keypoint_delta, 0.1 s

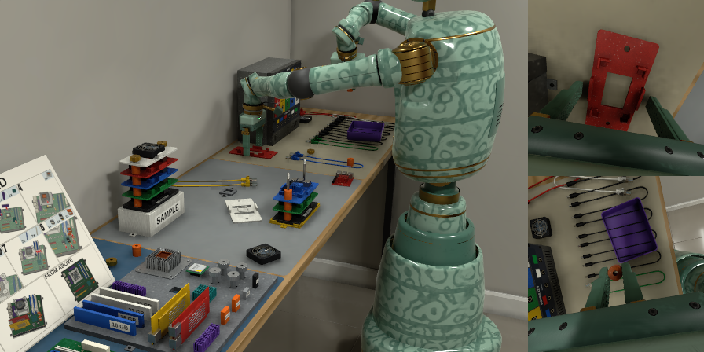R 302 496 2294, 15 92 36, 92 0 -39, 19. L -32 677 2144, -1 100 1, -39 1 -92, 95. Base. Camera 698, 0 34 94, 100 -1 0

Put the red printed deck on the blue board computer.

R500500500505500498495500502 L501506500499500500499501500 B500500500
